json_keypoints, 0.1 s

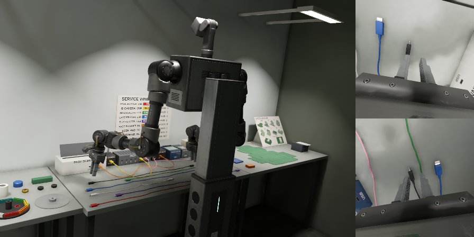R 342 -233 815, 1 -18 -98, -100 -2 -1, 24. L 326 480 815, 0 17 -99, 100 2 1, 24. Base. Camera -1184 1028 1436, 80 -57 -17, -56 -82 10
{"right": {"points": [340.4, -211.7, 933.4, 363.5, -232.8, 815.5, 319.6, -233.7, 815.2]}, "left": {"points": [325.8, 459.5, 933.1, 348.1, 480.6, 815.0, 304.2, 479.6, 814.7]}, "base": [0.0, 0.0, 0.000]}

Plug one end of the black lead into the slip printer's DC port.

{"right": {"points": [345.1, -204.8, 933.5, 368.5, -224.4, 815.4, 324.6, -226.1, 815.1]}, "left": {"points": [315.5, 466.5, 933.0, 337.2, 488.2, 814.9, 293.3, 486.0, 814.6]}, "base": [0.1, 0.0, -0.009]}
